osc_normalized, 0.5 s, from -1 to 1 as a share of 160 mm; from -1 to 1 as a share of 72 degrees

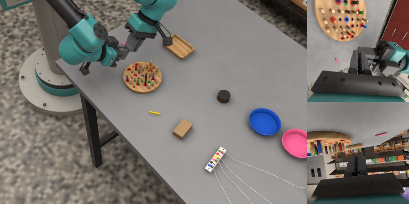R 678 -15 72, 0 82 -57, -100 0 0, 5. L 689 14 99, -1 -52 -85, -1 -85 52, 5. Camera 1395 -447 990, -45 36 -82, 57 82 5

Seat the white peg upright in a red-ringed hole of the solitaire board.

[0.000, 0.000, 0.000, 0.000, 0.000, 0.000, 0.58, 0.000, 0.000, 0.000, 0.000, 0.000, 0.000, 1.00]
